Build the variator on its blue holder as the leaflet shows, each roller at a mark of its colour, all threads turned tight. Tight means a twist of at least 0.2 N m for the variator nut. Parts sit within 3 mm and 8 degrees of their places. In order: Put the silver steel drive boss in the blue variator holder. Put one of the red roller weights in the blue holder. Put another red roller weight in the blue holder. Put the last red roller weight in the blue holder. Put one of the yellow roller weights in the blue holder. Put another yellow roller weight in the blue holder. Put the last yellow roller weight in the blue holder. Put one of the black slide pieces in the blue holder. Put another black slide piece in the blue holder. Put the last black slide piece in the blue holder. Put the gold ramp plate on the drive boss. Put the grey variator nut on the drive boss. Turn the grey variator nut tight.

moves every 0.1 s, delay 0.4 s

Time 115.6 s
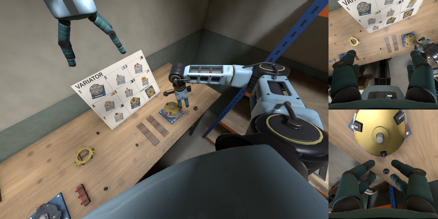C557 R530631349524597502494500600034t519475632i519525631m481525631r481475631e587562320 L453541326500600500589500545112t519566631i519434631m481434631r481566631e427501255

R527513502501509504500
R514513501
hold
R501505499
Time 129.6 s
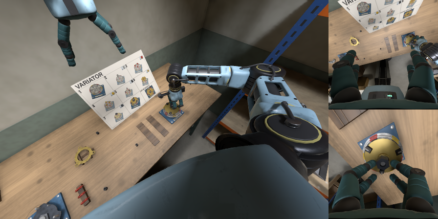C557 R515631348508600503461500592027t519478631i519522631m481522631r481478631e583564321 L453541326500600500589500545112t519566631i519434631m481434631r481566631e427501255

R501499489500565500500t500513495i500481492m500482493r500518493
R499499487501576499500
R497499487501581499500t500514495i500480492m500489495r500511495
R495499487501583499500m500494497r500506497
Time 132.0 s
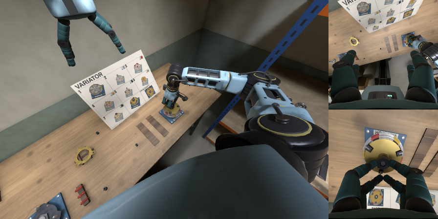C557 R508631349495600506425500434021t518481631i519519631m481508627r481492627e583571319 L452541326500600500589500545112t519566631i519434631m481434631r481566631e427502255

Rm500498499r500502499
Rm500499500
hold
hold
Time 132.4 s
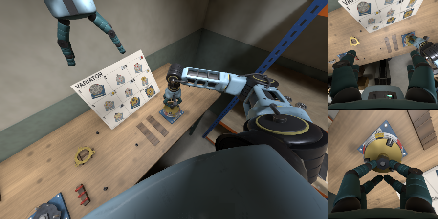C557 R511631351500600508400500496021t518481631i519518631m481508628r481492628e583572319 L452541326500600500589500545112t519566631i519434631m481434631r481566631e427502255

R499499500501498500500t500508498i500489497
R499499500501495499500t500503499i500496499r500501500
R498499500501491499500t500499500i500501500m500501500r500499500
R497499499500485500500t500497500i500503500m500503500r500497500
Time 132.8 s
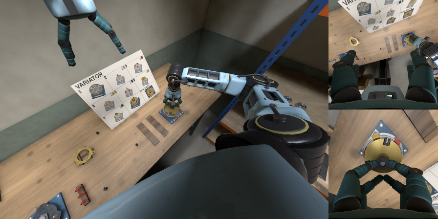C557 R511631351500600508400500506021t518481631i519518631m481507627r481492627e583573319 L453541326500600500589500545112t519566631i519434631m481434631r481566631e427502255

R494499498500466500500t500495500i500505500m500505500r500495500
R492499497499446500500t500494500i500507500m500512502r500488502
R491499494500431500500i500504500m500513503r500487503
R491500492500423500500t500499500m500512503r500489503e499493503
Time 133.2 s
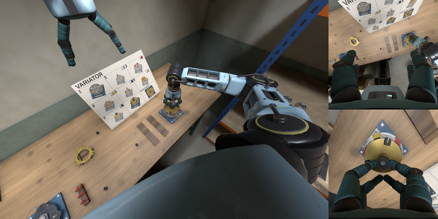C557 R511631351501600509400500501024t519479631i519519631m481508628r481492627e582573319 L453541326500600500589500545112t519566631i519434631m481434631r481566631e427502255

R492499490500420500500r500493502e500492503
R493499489500419500500m500505501r500496501
R495499488499418500500r500497501
R497500487499418500500
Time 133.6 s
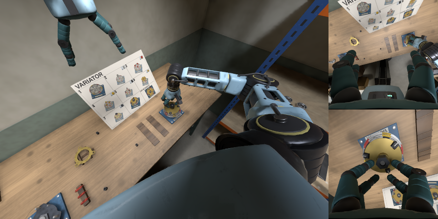C557 R509631350496600507413500450035t519473631i519525631m481518630r481481629e583572319 L453541326500600500589500545112t519566631i519434631m481434631r481566631e427501255

R500499487499418500500
R503499487500418500500
R505499488500418500500
R507499490500418500500
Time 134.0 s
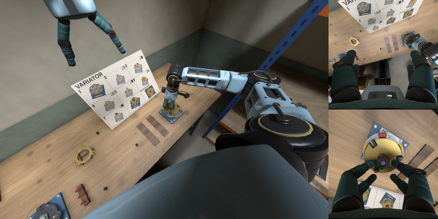C557 R507631347492600502481500402034t519474631i519525631m481524631r481476631e583570320 L453541326500600500589500545112t519566631i519434631m481434631r481566631e427501255

R509499492499418500500
R510499494499418500500
R511499496499418500500
R512499498499418500500
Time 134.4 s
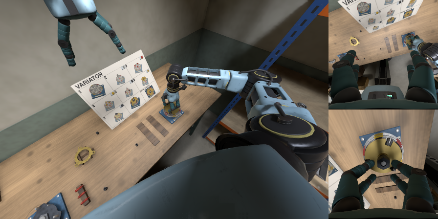C557 R508631343494600495562500422034t519474631i519525631m481525631r481475631e583569320 L453541326500600500589500545112t519566631i519434631m481434631r481566631e427501255

R511499501499418500500e499492503
R511499503499418500500
R509499506499418500500
R508499507500418500500
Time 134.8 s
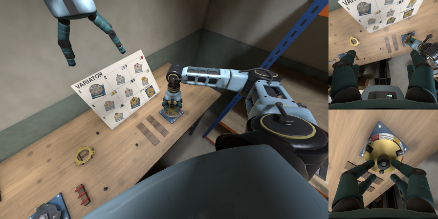C557 R511631342500600492600500497034t519474631i519525631m481525631r481475631e583568320 L453541326500600500589500545112t519566631i519434631m481434631r481566631e427501255

R505499509500418500500
R503499510500418500500
R501499510499418500500
R499499510500422499500t500506500i500495500m500495500r500505500
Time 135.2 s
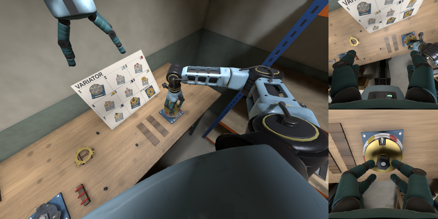C557 R515631343506600494567500574034t519474631i519525631m481525631r481475631e583566321 L453541326500600500589500545112t519566631i519434631m481434631r481566631e427501255

R498500507500440499500
R498500504500462500500t500506500i500495500r500506500
R498499501500483500500t500505500i500495500m500495500r500505500
R500499499500500500500t500503499i500497499m500498499r500503499
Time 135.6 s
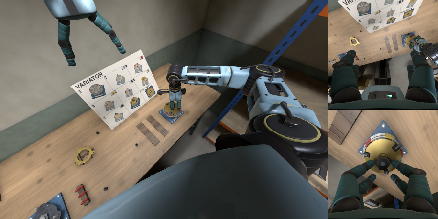C557 R516631347508600502477500597033t519475631i519524631m481524631r481476631e583564321 L453541326500600500589500545112t519566631i519434631m481434631r481566631e427501255

R501499496500524500500t500507497i500491497m500491497r500509497
R502499493500547500500t500512495i500484493m500485494r500515493
R501499490501564500500t500513495i500482493m500484494r500516493
R500499488501572500500t500514495i500481493m500487495r500513495
